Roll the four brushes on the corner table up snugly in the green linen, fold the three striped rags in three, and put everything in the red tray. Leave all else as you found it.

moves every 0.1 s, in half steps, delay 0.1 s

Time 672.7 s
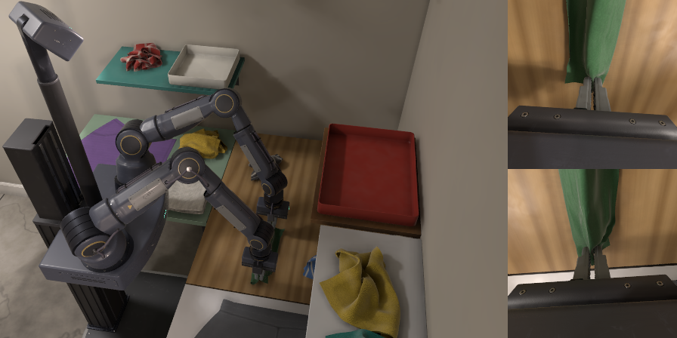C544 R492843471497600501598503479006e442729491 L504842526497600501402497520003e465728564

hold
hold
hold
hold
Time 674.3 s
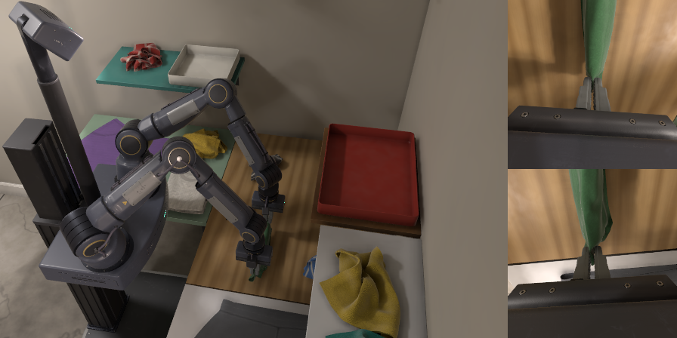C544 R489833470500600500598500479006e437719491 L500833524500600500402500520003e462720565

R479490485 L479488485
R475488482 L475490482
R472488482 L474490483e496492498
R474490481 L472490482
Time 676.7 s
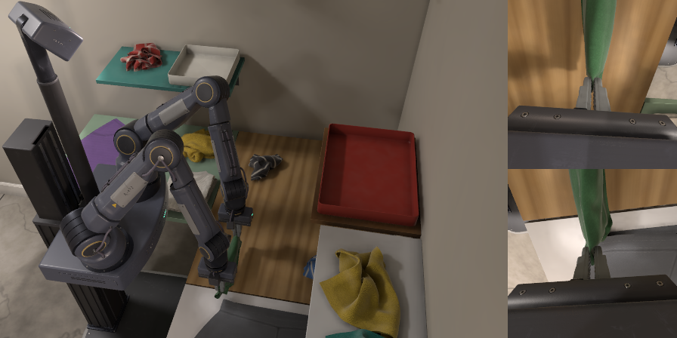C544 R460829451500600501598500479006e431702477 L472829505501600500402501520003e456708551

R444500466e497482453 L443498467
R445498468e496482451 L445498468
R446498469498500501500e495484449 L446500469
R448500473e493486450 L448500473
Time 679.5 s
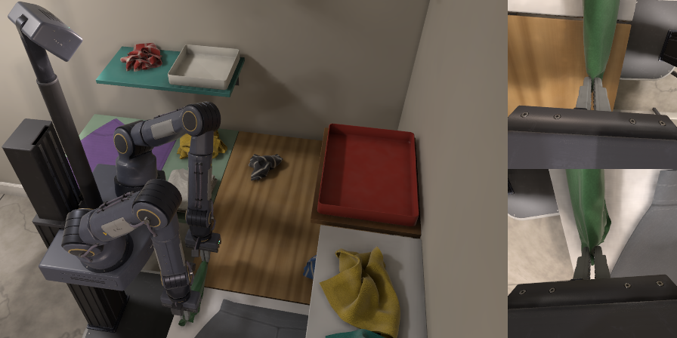C544 R435841434500600500598500479006e434704433 L446841488500600500402500521003e451711521

R513512499 L513512499
R511510498 L512510497
R511508498 L511508498
R511508498 L509508499
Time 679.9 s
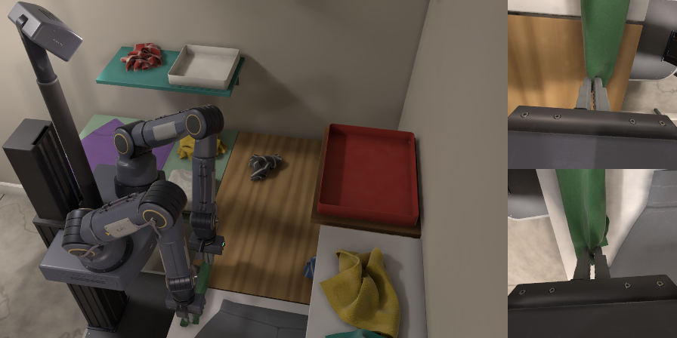C544 R438844433500600500598500479006e437707434 L449844487500600500402500521003e453714521

R509506499 L509506499
R509506499e505508497 L509506499
R506504499e504506495 L508504498
R506504499e505506501 L508504498
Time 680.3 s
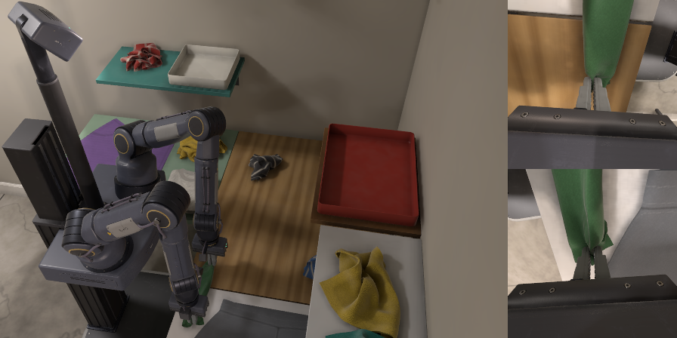C544 R440845433500600500598500479006e438708435 L452845487500600500402500521003e454716521

R506504499e506506506 L506504499
R507504500e507506508 L505504501
R507504500e505506504 L504504500
R504502500e503506505 L504502500
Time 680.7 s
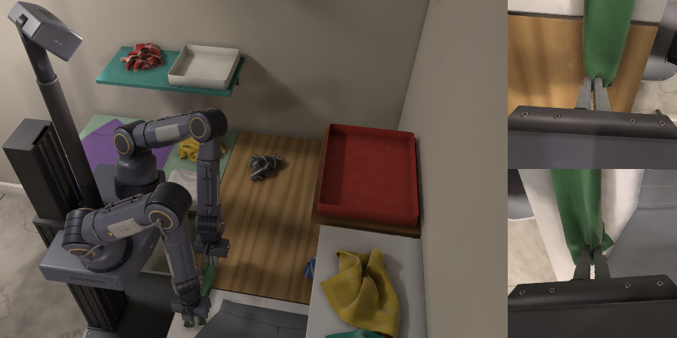C544 R442846432500600500598500479006e439709436 L453846486500600500402500521003e455718522

Re503504505
L501500502
hold
hold
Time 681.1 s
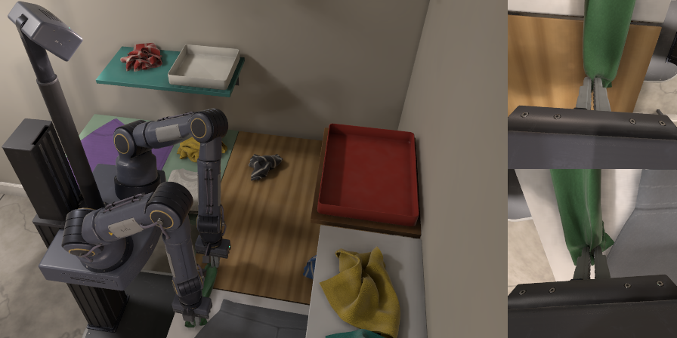C544 R442847432500600500598500479006e440710436 L454847486500600500402500521003e455718522

L498498501
hold
R499500503
L498498504
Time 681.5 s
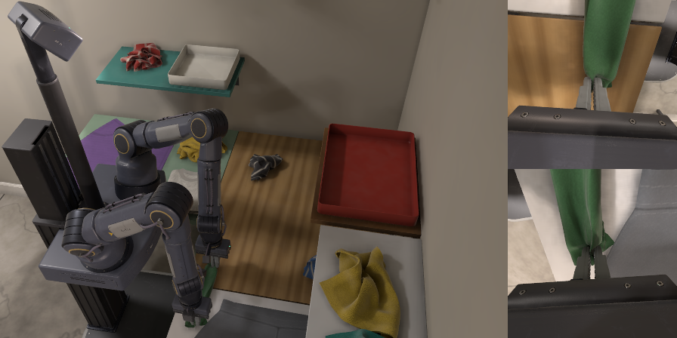C544 R442847432500600500598500479006e440710436 L454847486500600500402500521003e455718522

hold
hold
hold
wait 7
R498500501500500500511 L498500501500500500513
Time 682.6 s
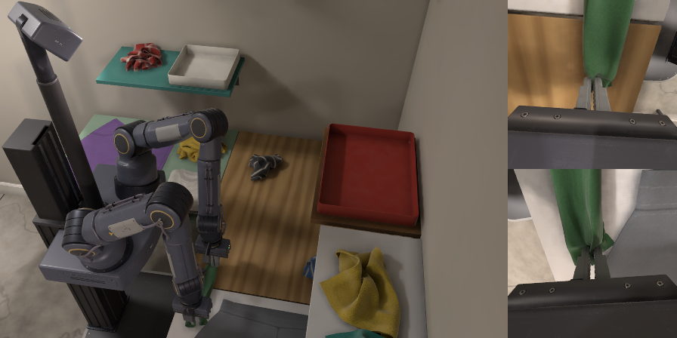C544 R442847432500600500598500479006e440710436 L454847486500600500402500521003e455718522

hold
hold
L498500501
hold
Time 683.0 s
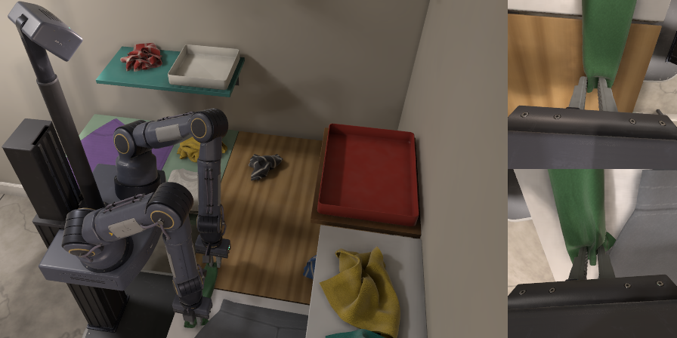C544 R442847432500600500598500479017e440710436 L454847486500600500402500521016e455718522

hold
R498496501 L498496501
R498494501 L499492503
R497488499 L499488503
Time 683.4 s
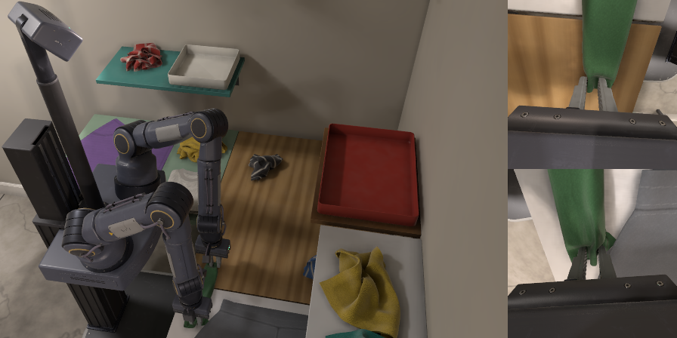C544 R442847432500600500598500479017e440710436 L454846486500600500402500521016e455718522

R498484497 L500484504
R498480497 L499480505
R496476498 L499476505
R496474498 L499474505
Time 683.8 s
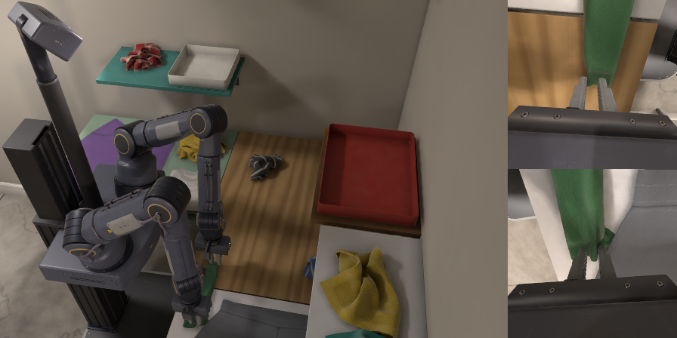C544 R442843432500600500598500479017e439707438 L454843487500600500402500521016e455716524

R498472497 L500472507
R501468497499500498500 L502470508
R503462498499500498503 L505462509501500497503
R507454496501500497500 L509454511500500496500
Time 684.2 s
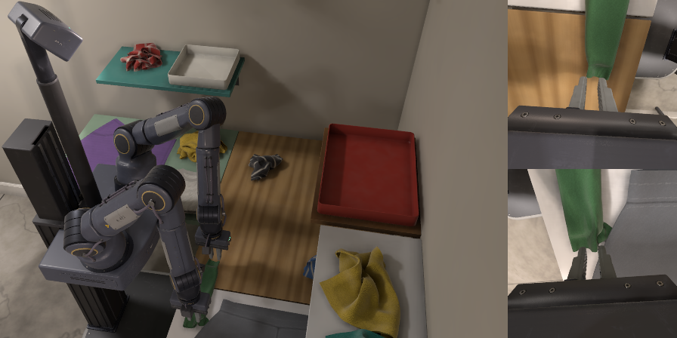C544 R442837431501600500598499479017e435702443 L455837488500600500402501521016e454712528

R510446497500500496500 L514448512
R514442496 L519442516499500498500
R516440495499500498500 L519438516499500498500
R517438494499500498500 L520438518501500497500
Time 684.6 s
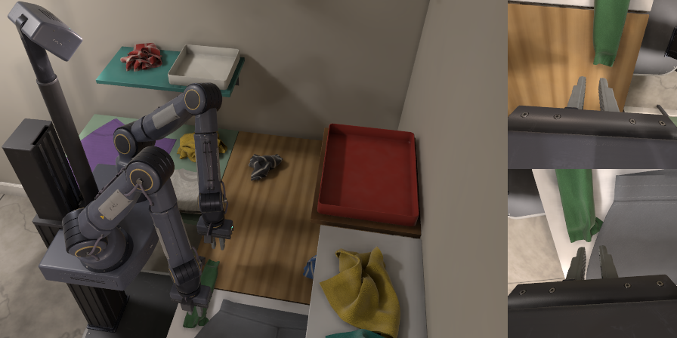C544 R445826430503600500598497479020e428694451 L458825491503600499402503521019e451704536

R516442495498500497500 L518442515501500497500
R514448496 L517448513498500497503
R510458497499500498503 L516458511
R505474497 L509474506
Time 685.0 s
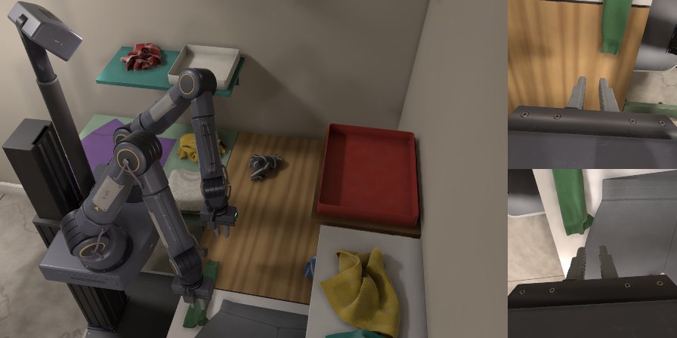C544 R449814429505600499598495479020e421688459 L462813494505600498402505521019e447698546

L501490502502500499500
hold
hold
hold
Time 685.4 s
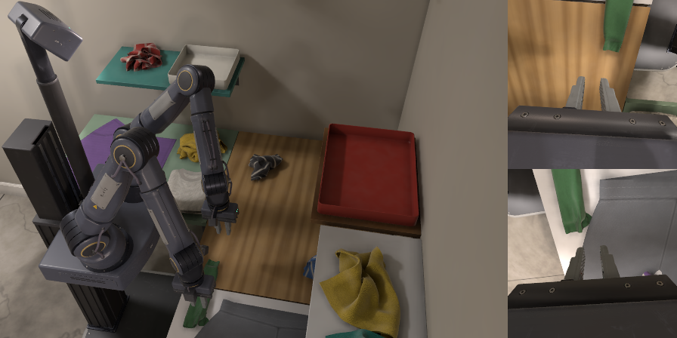C544 R449812428505600499598495479023e419687461 L463811495505600499402505521022e446696548

hold
R518496515500500496500 L516496507498500497500
R538492528498500492500 L534492514498500492500
R553488538498500492500 L546488521499500491500
R560486541499500491500 L548488522499500491500
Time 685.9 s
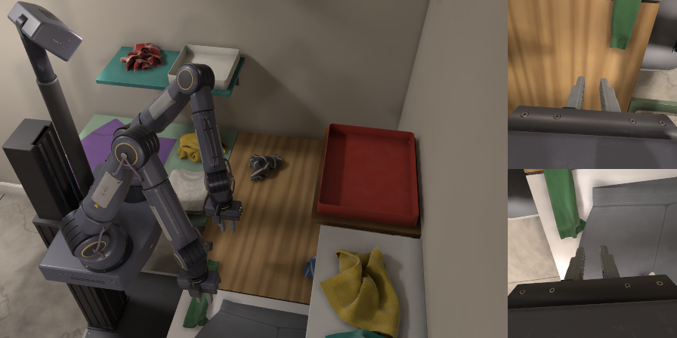C544 R455811432508600498597492479023e419687464 L468811496509600498403509521022e445696549

R565486545499500491500e502510534 L554486523498500492500
R566486547499500491500 L558486523498500492500
R571486548498500489500 L561488524499500491500
R573490547497500490500 L560490522499500491500
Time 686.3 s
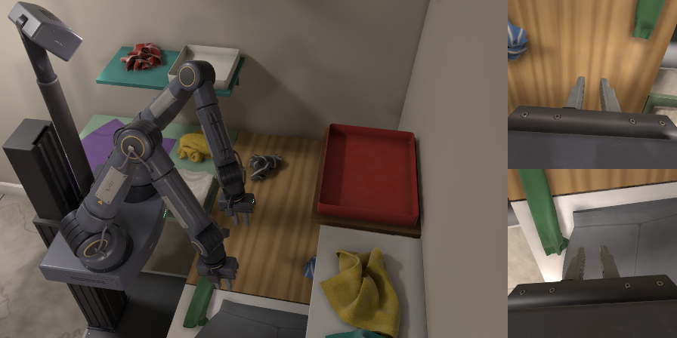C544 R469808442514599497597485479023e419690472 L480808502514599497403515520022e445696554

R575492546498500492500 L562490521497500490500
R575494546499500491500 L565494519497500490500
R579498546499500487500 L568498515497500488500e517518513
R581502542498500485500 L567504511499500487500
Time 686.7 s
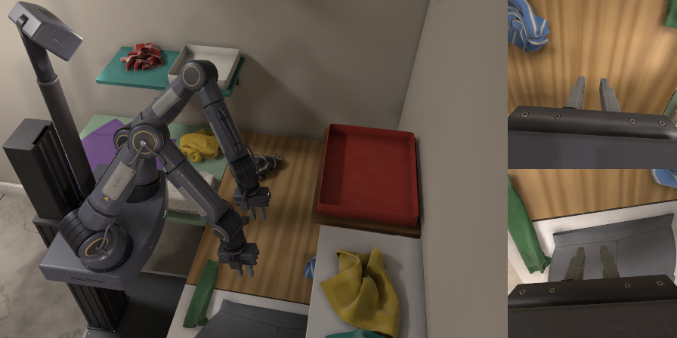C544 R485807452521598496596479479023e422696481 L494807506521598495404521520022e447698557

R590508544498500485500 L576506510498500485500
R595512545498500485500 L580510508497500483500
R594512543495500484500e533552524 L580512508497500483500
R590512541497500483500e531554521 L576514505497500483500
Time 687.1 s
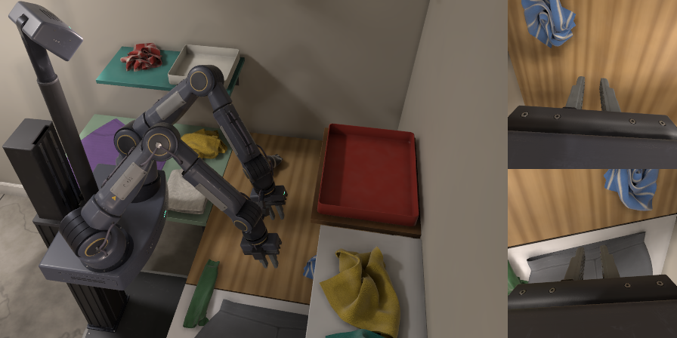C544 R505809461531595494593468480023e428705488 L511809508531595493407532520022e451703558

R578512537497500483500e526550519 L567512506495500484500
R565510531498500485500e522546517 L556508504496500486500
R539504518498500489500 L532502502499500491500
L507500500500500496500
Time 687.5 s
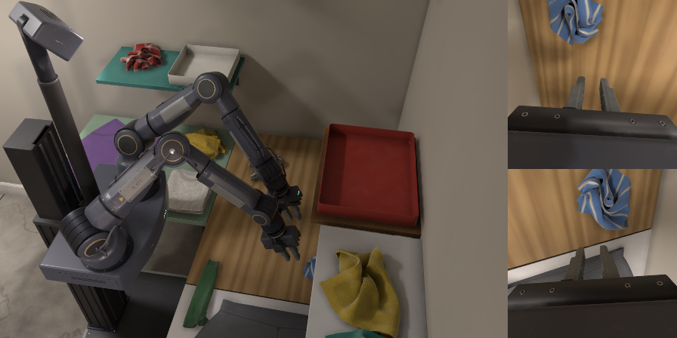C544 R521812469541591491589459481023e433715493 L525811509541591491411542519022e456708557

hold
hold
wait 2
R498498497 L498498497
hold
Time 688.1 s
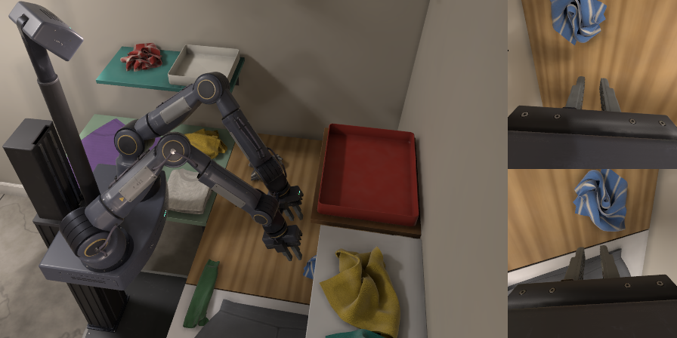C544 R522812469542591491588458481023e433716494 L525811509542590491412543519022e456709556

R498498497
hold
hold
hold
R492498495501500502500 L507504496493488504500
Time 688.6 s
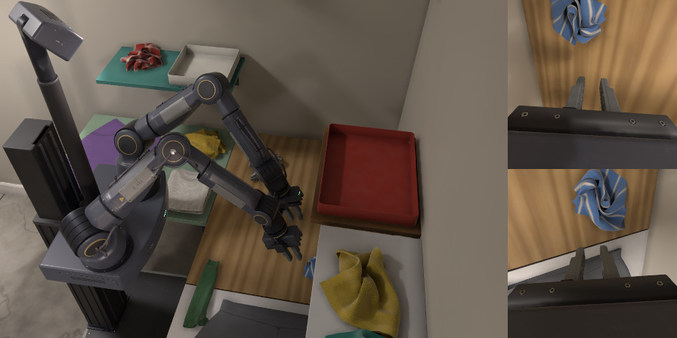C544 R522812469542591491588458481023e434716493 L525811509542590491412543519022e456709556

R488500491500500504500 L516508495485478509500
R487502489501500506500 L520512495481474511500
R485502490501500506500 L521514496481472511500
R481502488 L522514494480472510500
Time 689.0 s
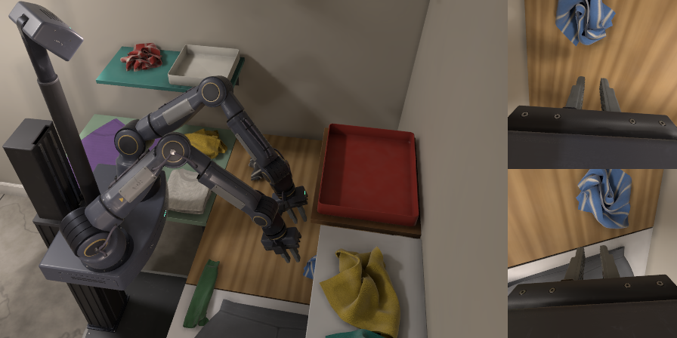C544 R520812467538592492590461480023e434716492 L529814508537592487407538500022e458713557

R481502488500498504500 L524514493482474509500
R481502488501500506500 L526514493482472509500
R483502487501500506500 L528516492483472510500
R483502487503500505500 L528518492481474511500
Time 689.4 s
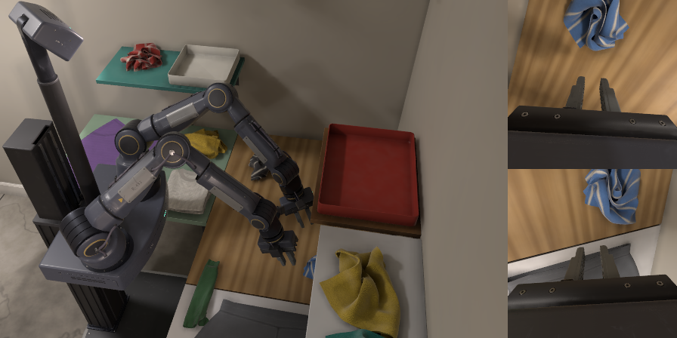C544 R516813465535593492591464480023e434714491 L535817507534592482407529476022e462719559

R483504487503500505500 L526518493480474510500
R483504487500500504500 L527520495480472510500
R486504488500500504500 L526520493482474509500
R488504488501500506500 L524522493485476507500
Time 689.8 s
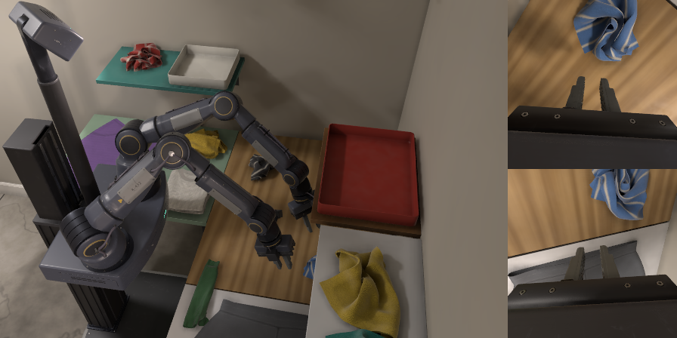C544 R513814462532595494593468480023e434713489 L541822506530592475412517455022e466728559

R489506490501500506500 L523524488488478503500
R489506490500500504500 L524528485488480500500
R489508490500500504500 L523532484490480499500
R491510489501500506500 L522534482488478500500
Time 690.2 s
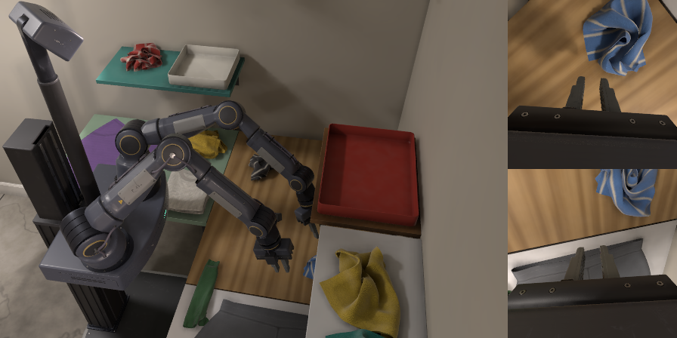C544 R511815460528596494594472480023e435713487 L547828503532590471421509440022e469736557

R492510491501500506500 L521534480489478502500
R492510491501500506500 L522532482489480502500
R491508494500500504500 L519530481488480500500
R493508492500500504500 L516528483488478500500
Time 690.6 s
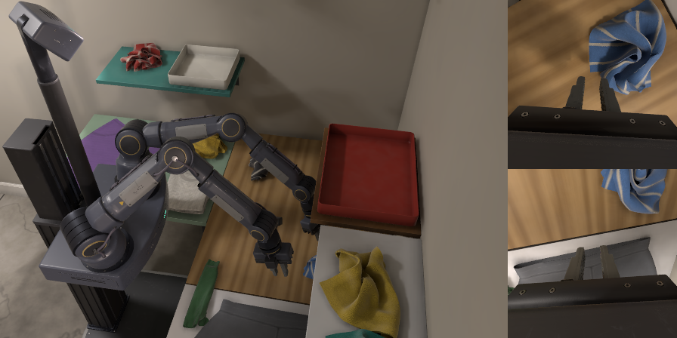C544 R510818458523597495595476480023e437715486 L552835500536588469431503428022e470745552

R493506492501500506500 L513522487490480499500
L508512493495488499500
L501502497
L497496499500500500500
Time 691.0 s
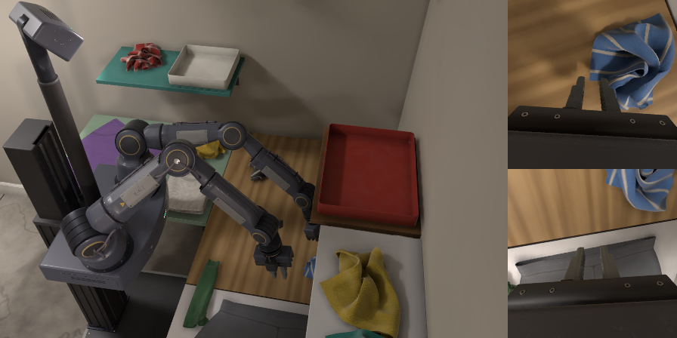C544 R509819457520598496596479480023e438716485 L554840497539586469440499420022e471750549

hold
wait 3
R497498502
hold
hold
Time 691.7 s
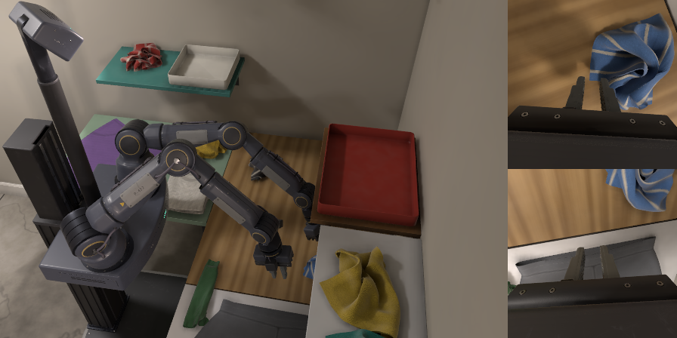C544 R509819457520598496596479480023e438716485 L554840497539587469440498420022e471750549

hold
L503504498
L509510495
R499500498 L511514491
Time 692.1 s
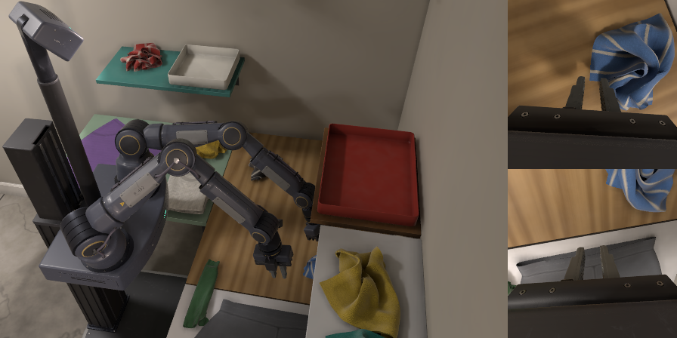C544 R509819458520598496596479480023e438716485 L555840497539586469440499420022e471751549

L513512490
L511512491
L506512494
L502512496
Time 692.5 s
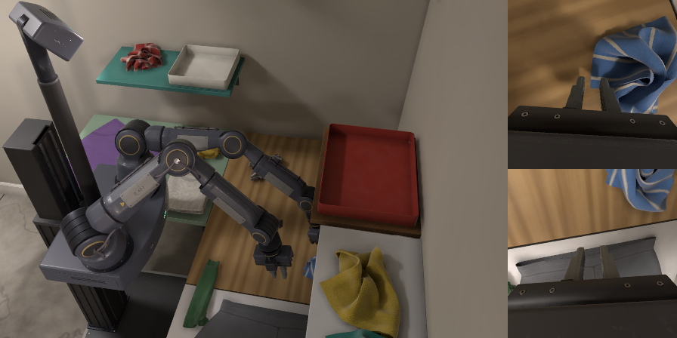C544 R509819457520598496596479480023e438716485 L558843496539587469440498420022e471758545

L500510496
L498510497
L496510498
L497508499
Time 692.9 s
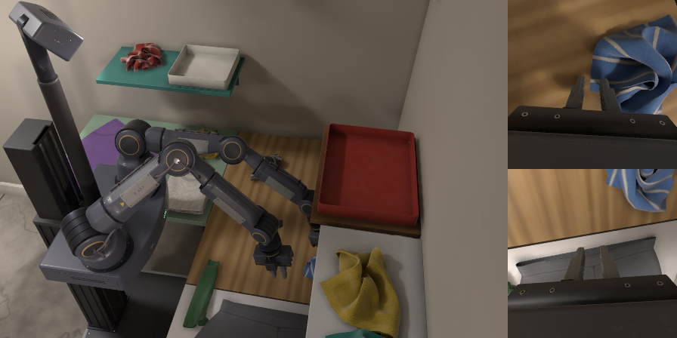C544 R509819457520598496596479480023e438716485 L558846495539587469440498420022e471762543

L496508498
L496506498
hold
hold
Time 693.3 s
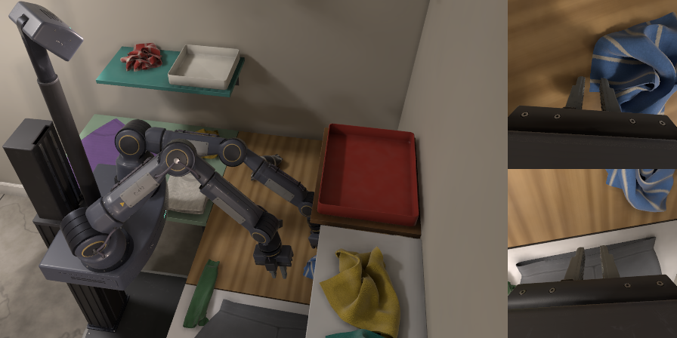C544 R509819457520598496596479480023e438716485 L559848494539586469440499420022e470764543

L497504499
hold
hold
L495504499500500500496
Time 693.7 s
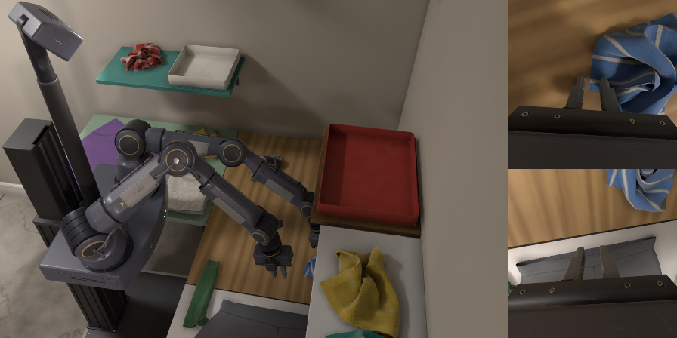C544 R509819457520598496596479480023e438716485 L559848494539586469440498420022e470764542

hold
hold
hold
hold
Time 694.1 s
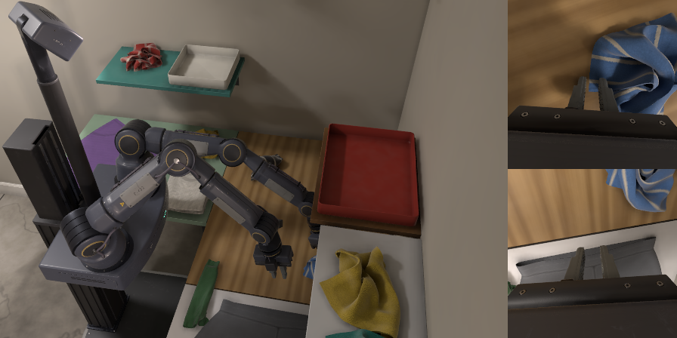C544 R509819457520598496596479480023e438716485 L559848494539586468440498420018e470764543

L497504502500500500496
hold
L497504502503500501497
L497504502503500501500
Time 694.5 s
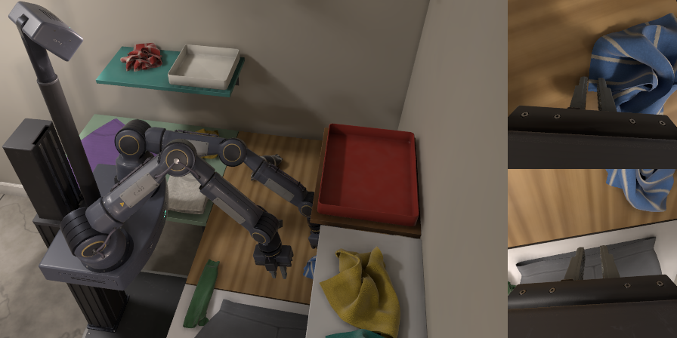C544 R509819457520598496596479480023e438716485 L559848494539586468440498420012e470764543

hold
hold
L497504502500500500497
hold
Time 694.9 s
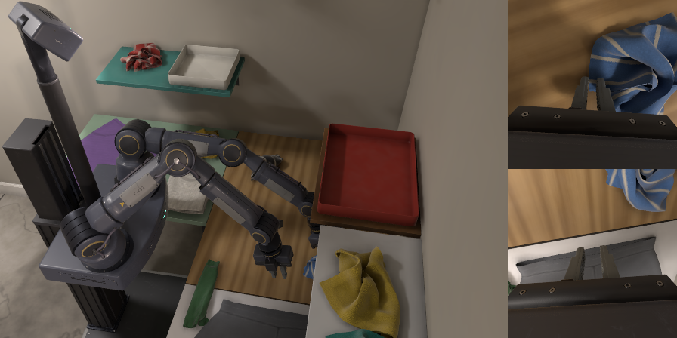C544 R509819457520598496596479480023e438716485 L559848494539586468440498420010e470764542

L496504500
hold
L496504500503500501497
hold
L496504500500500500500
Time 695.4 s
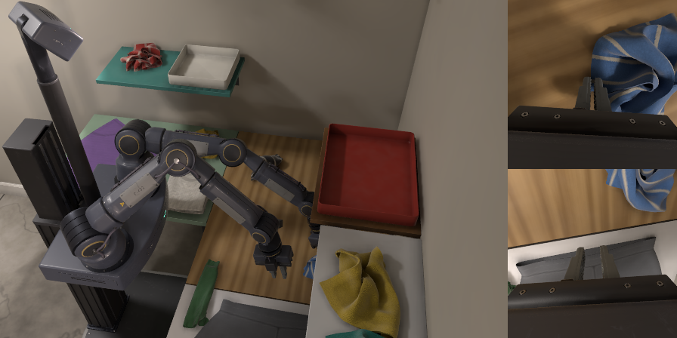C544 R509819457520598496596479480023e438716485 L559847494539586468440498420004e470764542

hold
L496504500500500500497
hold
hold
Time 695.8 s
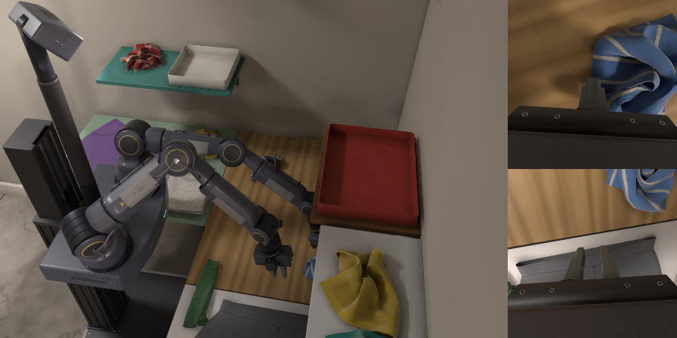C544 R509819457520598496596479480023e438716485 L559848494540586468440498420000e470764543

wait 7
L495500499
L495494499503500501500
L495490499
L496486500503500498510
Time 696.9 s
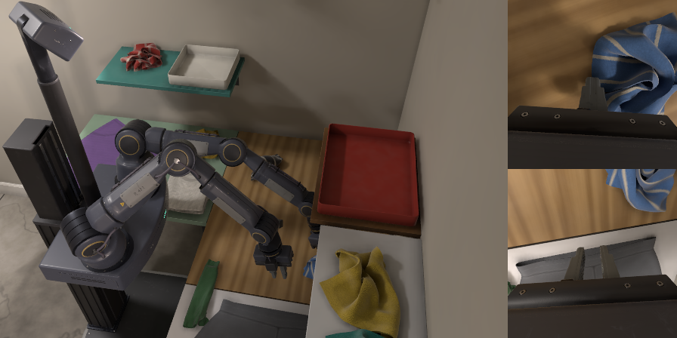C544 R509819457520598496596479480023e438716485 L559847494540587469440499420000e470763542

L496490500
L495494496502500499519
L495498491500500500500
L492498491500500500515
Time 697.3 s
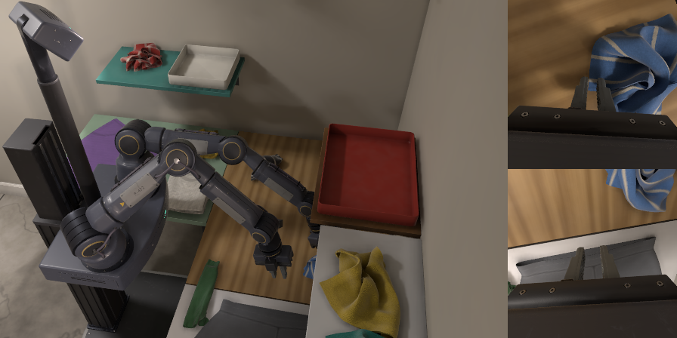C544 R509819457520598496596479480023e438716485 L558846494540587470440501420018e471761542

L493498492
L494496494
hold
hold
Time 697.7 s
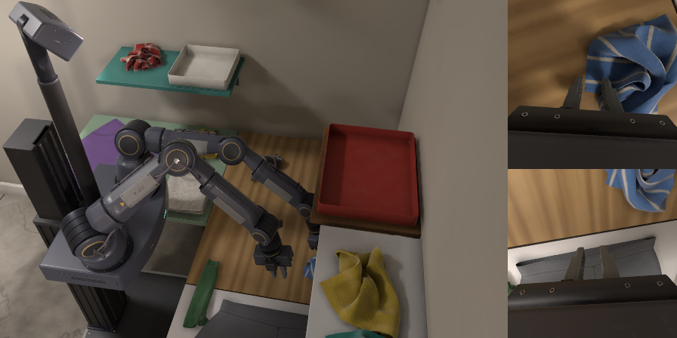C544 R509819457520598496596479480023e438716485 L557846492540587470440501420028e471760541

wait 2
L497500499
L497504499
L497506499
L498508501
L496506500
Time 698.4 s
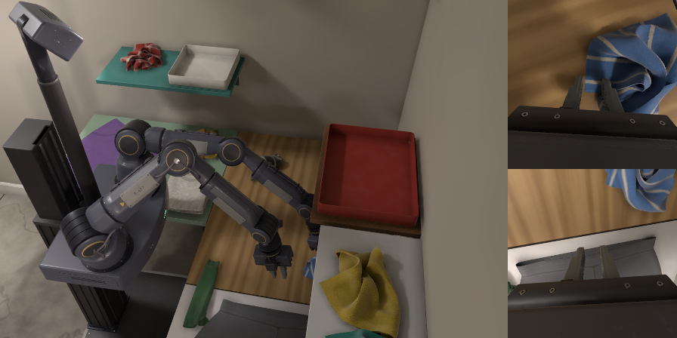C544 R509819457520598496596479480023e438716485 L558847492540587470440501420028e470761541

L496504500
hold
L496504500500500500500
hold
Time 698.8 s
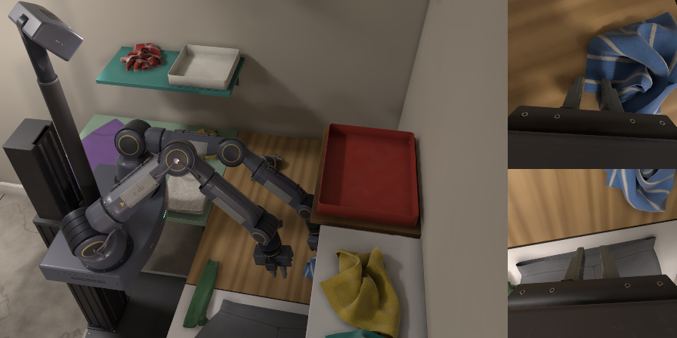C544 R509819457520598496596479480023e438716485 L558847492540586470440500420028e470762541

hold
L497504499500500500496
hold
hold
hold
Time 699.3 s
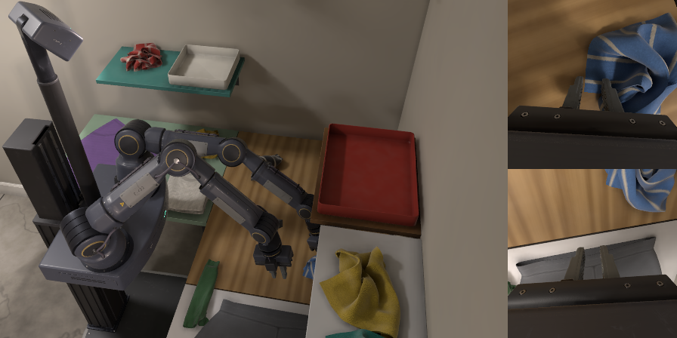C544 R509819457520598496596479480023e438716485 L558847492541586470440500420027e470762541

L496504500503500501497
hold
L496504500500500500497
L496504500500500500500
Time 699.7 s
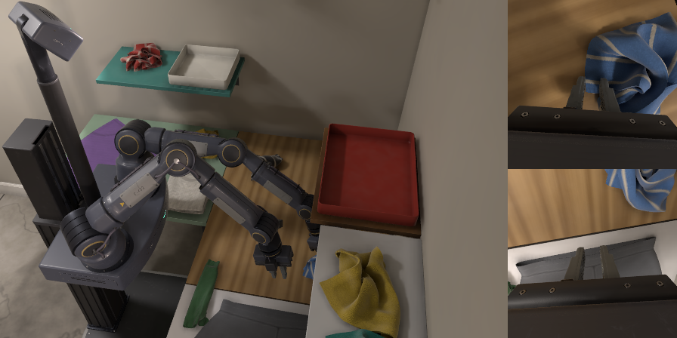C544 R509819457520598496596479480023e438716485 L558847492540586470440500420019e470762541

hold
hold
L497504502500500500496
hold
hold
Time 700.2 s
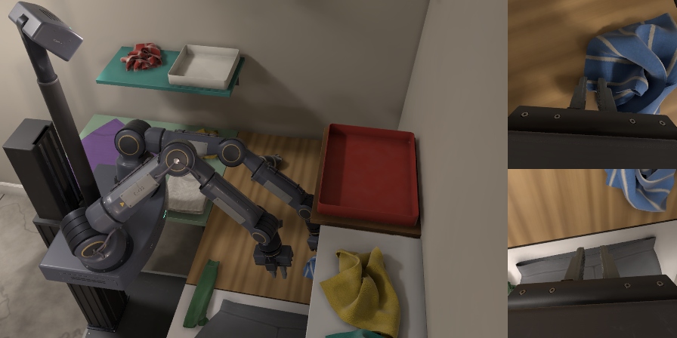C544 R509819457520598496596479480023e438716485 L558847492541586470440500420015e470762541

hold
L496504500503500501496
hold
hold
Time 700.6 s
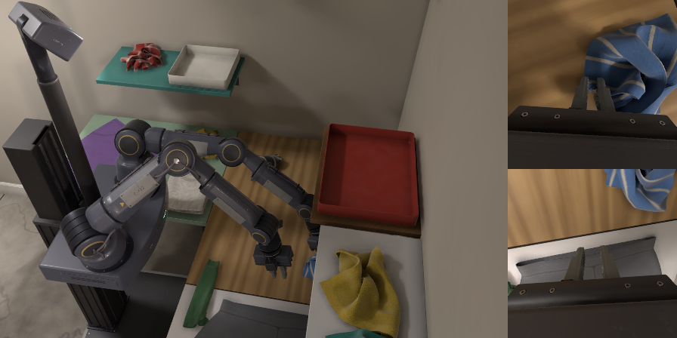C544 R509819457520598496596479480023e438716485 L558847492541586470440500420012e470762541

hold
L496504500500500500497
hold
hold
